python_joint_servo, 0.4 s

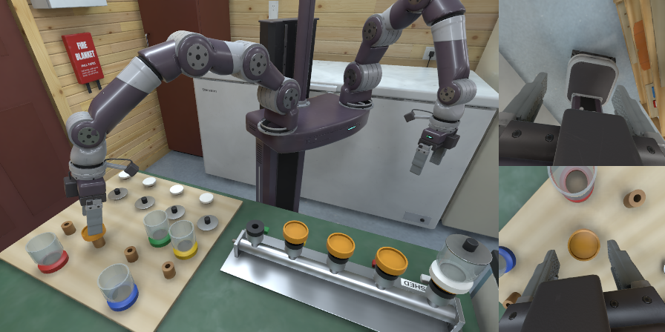R joints 85 46 18 58 0 43 -1, 107 -766 96, 2 -25 -97, -100 -9 0, 70. L joints -9 16 24 110 0 30 9, 391 133 95, 0 0 -100, 0 -100 0, 94. Torso joints 662. Base. Camera 695 -672 537, -72 42 -54, 51 86 -2
right.servo_j([1.491, 0.809, 0.321, 1.011, 0.006, 0.742, -0.010])
right.gripper.move(0.070)
left.servo_j([-0.161, 0.275, 0.428, 1.925, 0.001, 0.515, 0.160])
left.gripper.move(0.094)
torso.move(0.662)
base.move(0.000, 0.000, 0.000)

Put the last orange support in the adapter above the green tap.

right.servo_j([1.494, 0.823, 0.319, 0.999, -0.002, 0.735, 0.000])
left.servo_j([-0.162, 0.275, 0.427, 1.925, 0.000, 0.515, 0.163])
